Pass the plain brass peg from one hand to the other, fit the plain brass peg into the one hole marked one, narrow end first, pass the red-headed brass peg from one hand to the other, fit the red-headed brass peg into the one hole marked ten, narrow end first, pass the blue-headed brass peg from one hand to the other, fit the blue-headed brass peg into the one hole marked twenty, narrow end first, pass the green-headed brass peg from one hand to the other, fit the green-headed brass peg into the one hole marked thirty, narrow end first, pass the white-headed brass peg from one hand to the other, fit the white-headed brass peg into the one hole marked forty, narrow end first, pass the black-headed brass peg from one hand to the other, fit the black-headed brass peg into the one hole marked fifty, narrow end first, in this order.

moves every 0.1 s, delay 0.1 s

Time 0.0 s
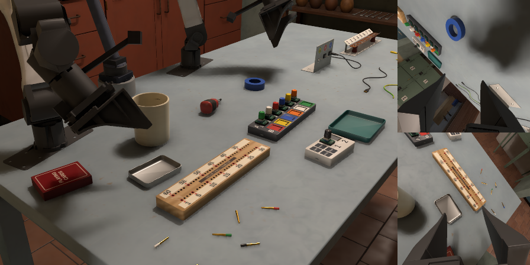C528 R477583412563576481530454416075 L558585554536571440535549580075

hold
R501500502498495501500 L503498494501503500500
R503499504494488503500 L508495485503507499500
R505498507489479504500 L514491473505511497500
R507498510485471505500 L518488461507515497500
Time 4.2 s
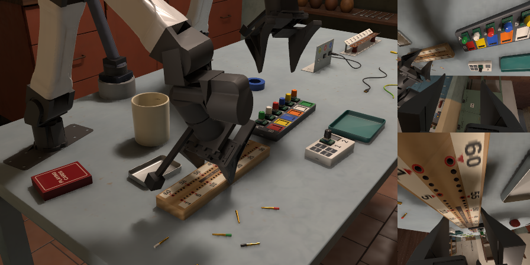C528 R510610414540583540424505565063 L542575461510578438596510528075

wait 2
R500501501501500501494
hold
R500499505500497500500
R500496513500492500500
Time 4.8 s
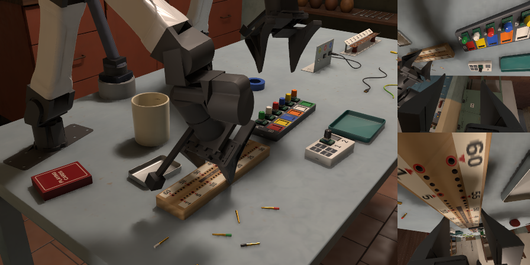C528 R510610414539583540424504565064 L542575461510578438596510528075

R499495524500485501500
R498496533500479501500
R499498538500475500500
R498499540500473500500
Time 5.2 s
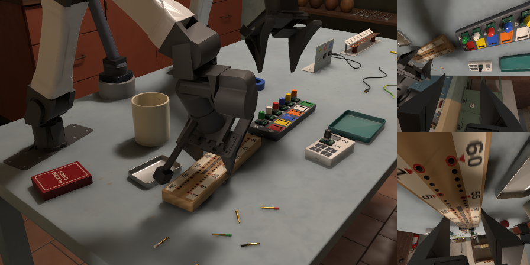C528 R510609421531583546414503552064 L542575461509578438596510528075

R497499539500473500500
R497500537500475500500
R498502529501481500500
R498505519501488500500
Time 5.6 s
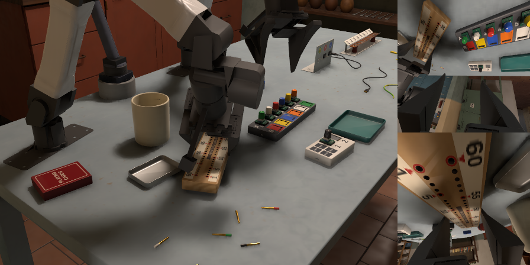C528 R509609436513584552402503520064 L542575461510578438596510528075

R499504511501494500500
R499502506501497500511
hold
hold
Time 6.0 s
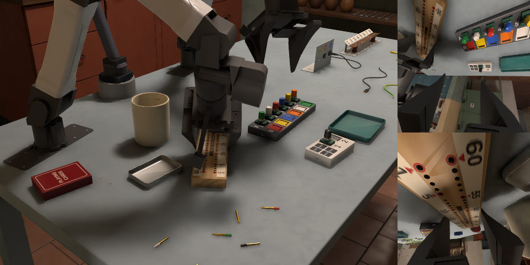C528 R509610440508584554400503509072 L542575461510578438596510528075

hold
R500489501 L491497496498506496500
R501478499500501501500 L481493491496513492500
R500470493498508504500 L470489487492520487500
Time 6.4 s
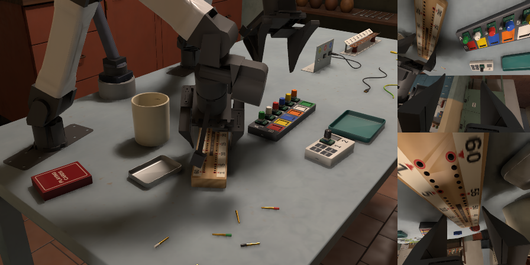C528 R509608440507584554400503509075 L540574460509577437597508523075

R499471485495516508500 L462485486489525483500
R498481477492526512500 L454482486487529480500
R497494471490533514460 L449481487486531478460
R496501469490537515460 L446480489484531477460
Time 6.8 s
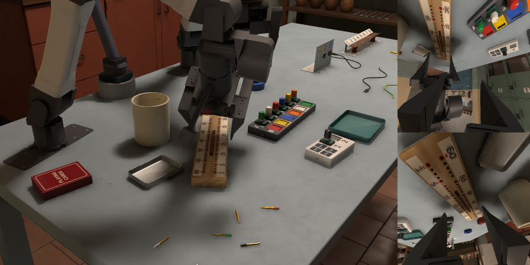C528 R508599434510588546406493533075 L525568455502566425599487490075

R497503470490538514460 L445479492483530477460
R498502472490540512479 L446478496483528478470
R499502473490540510500 L449478500483525480500
R500502475490540508500 L456481504485521483500
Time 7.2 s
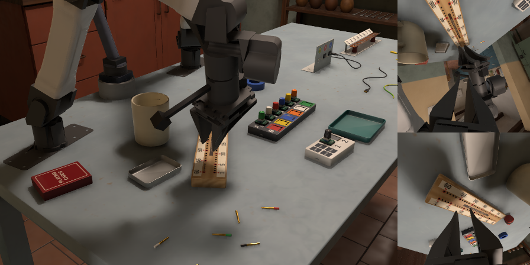C528 R507600423512595528436486576026 L504561452487550414580454462017

R501502476491541507500 L464485505487517486500
R502501476491542505500 L475489505490512490500
R504501477491542504500 L484493504493508493500
R505501477491542502500 L490495503496505495500
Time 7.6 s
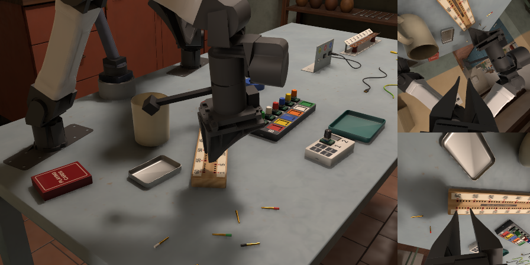C528 R507601414514599509485493599026 L492555454477539411563436456017

R506501477491541500500 L493496502497504497500
R507501477491541499500 L495497501
R509501476491541497500
R510502476491541496500
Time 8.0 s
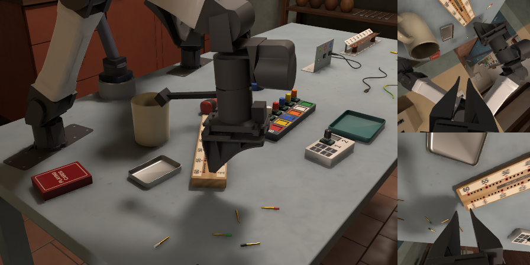C528 R509601405513599490538504592026 L490554455475537410559432456017

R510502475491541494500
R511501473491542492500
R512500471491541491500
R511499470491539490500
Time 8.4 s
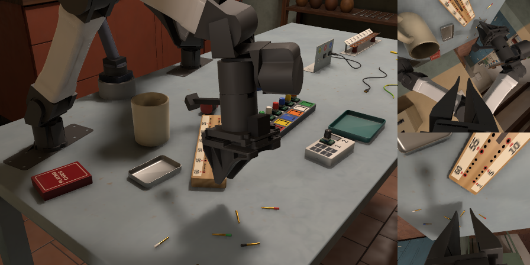C528 R513602395510595472581508558026 L490554455475537410559432456017

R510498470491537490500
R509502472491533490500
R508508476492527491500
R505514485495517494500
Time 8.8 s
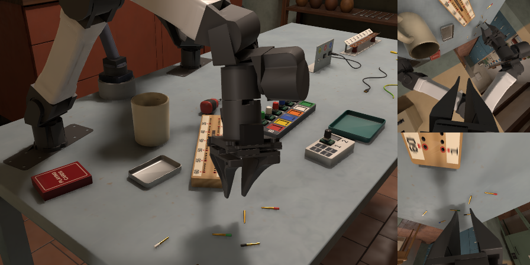C528 R517602385506590457599501515026 L490554455475537410559432456017

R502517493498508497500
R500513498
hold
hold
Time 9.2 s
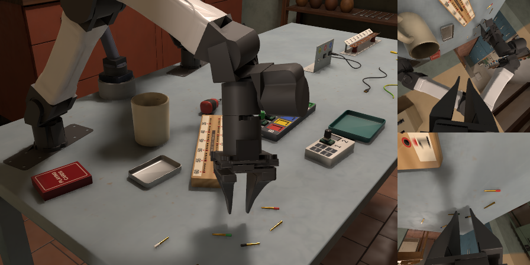C528 R518607382505589454600497505026 L490554455475537410559432456017

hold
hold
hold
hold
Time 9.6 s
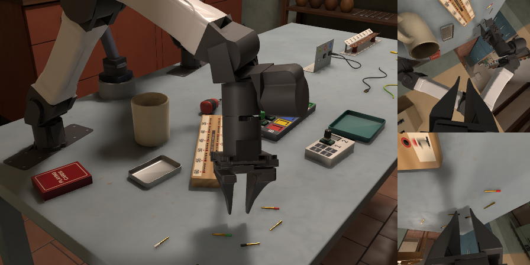C528 R518607382505589454600497505026 L490554455475537410559432456017

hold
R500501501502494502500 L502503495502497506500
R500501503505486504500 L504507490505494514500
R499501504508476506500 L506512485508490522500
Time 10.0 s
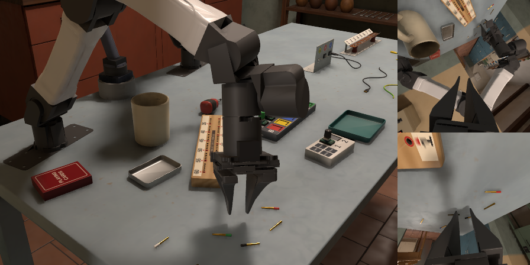C528 R518607382505589455600498507026 L490555454475537410561434456017

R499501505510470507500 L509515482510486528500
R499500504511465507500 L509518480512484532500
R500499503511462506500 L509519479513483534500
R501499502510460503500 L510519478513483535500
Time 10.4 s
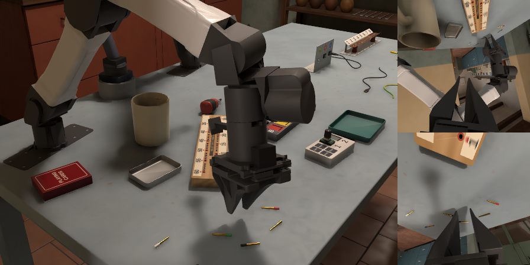C528 R517607384512595471588503548026 L493561447477540411588469463017

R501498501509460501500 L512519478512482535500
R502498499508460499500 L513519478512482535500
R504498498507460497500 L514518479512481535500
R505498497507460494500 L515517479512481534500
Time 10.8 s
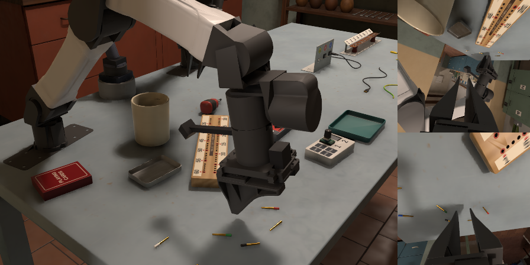C528 R518606384522597491552496585026 L498567438478544413597517484017

R507497496506461492500 L516517480512481534500
R509497495504461490500 L517517480512481534500
R511497495503462488500 L518517480511480534500
R512496495502463486500 L520516480511480534500
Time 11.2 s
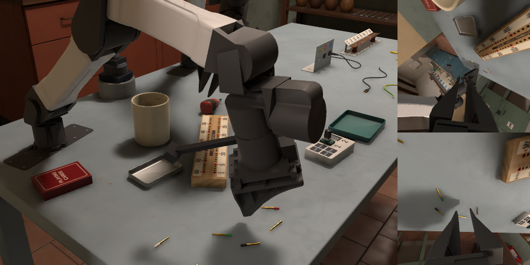C528 R521605382532594511502487599026 L504573430479548415581558513017

R514495495502463484500 L521516481511480534500
R515493496500465482500 L523516482511479534500
R516493496500468481500 L525516483511480533500
R515498497499473482500 L525515484509482530500
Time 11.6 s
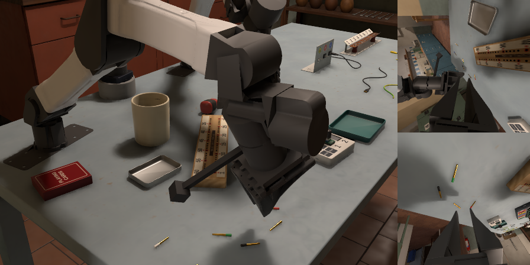C528 R526603380541587528459490591026 L511578424480550416547580537017

R513505498499478484500 L523515487508484525500
R508510499499486489500 L517512491506488519500
R504513500 L513508494505491514500
R501511500500497498500 L508505496503494509500
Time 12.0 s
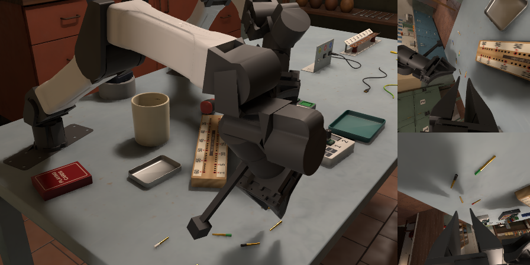C528 R531605379548578540433504574026 L520584418481552417508585552017

L505504498502496506500
L503504499502498505500
L504503498502498504500
L504503498501497504500
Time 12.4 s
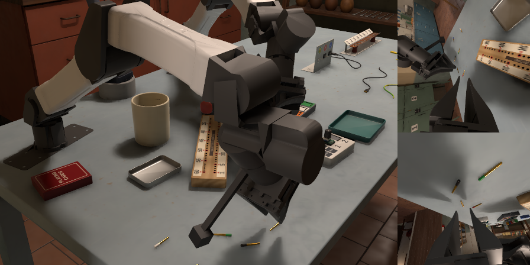C528 R531607379548578540432504573026 L522585417481553418498584555017

L504502499501497504500
hold
hold
hold
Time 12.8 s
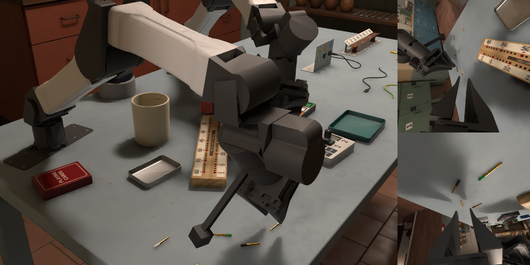C528 R531607379548578540432504573026 L523585417481553418494583555017

R501506500500500500490
R500511500
R500512499
R500510500
hold
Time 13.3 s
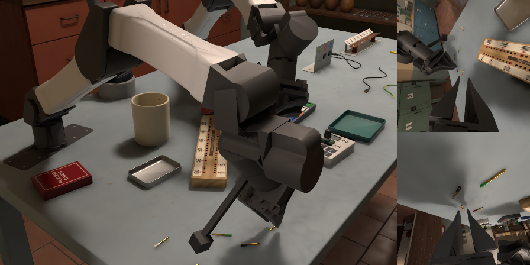C528 R531609379548578541432504573016 L523585417481553418494583555017

R500503500
hold
R500501499500501500484
hold
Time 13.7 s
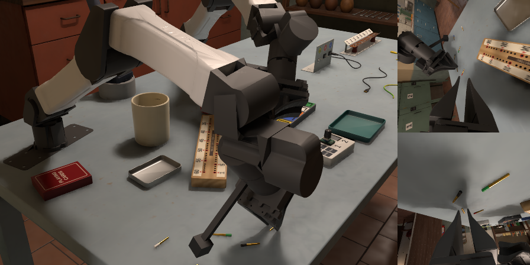C528 R531611379548578541432504573016 L523585417481553418494583555017

hold
R499500500500500500500 L500500500500500500500
hold
hold
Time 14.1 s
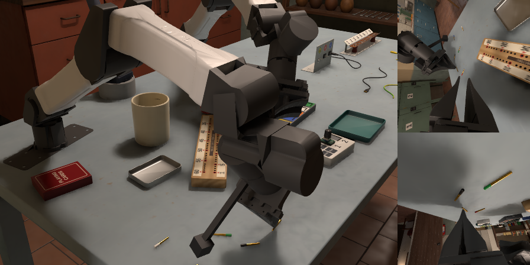C528 R531610379549577540432505573000 L523585417481553417494583555017

hold
hold
R499498501500496501516
R499496501499492501500
